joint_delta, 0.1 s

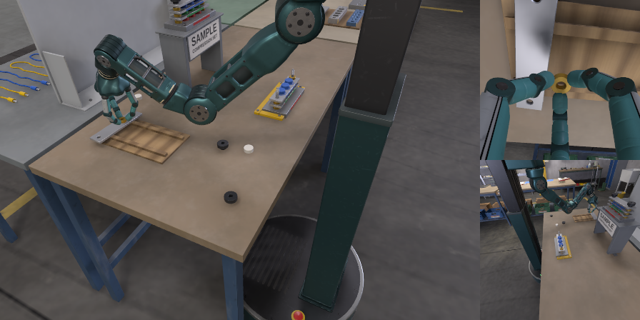R joints -22 39 92 -28 -100 -147, 573 145 872, 0 0 -100, -92 40 0, 19, tips 0 -16 152, 16 9 152, -16 9 153. Torso joints 563. Base. Camera -159 763 1442, 35 -68 -65, -89 -45 -2

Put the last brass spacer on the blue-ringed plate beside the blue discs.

R537483544475462509485t500506498i495496497m507495497 B500500500
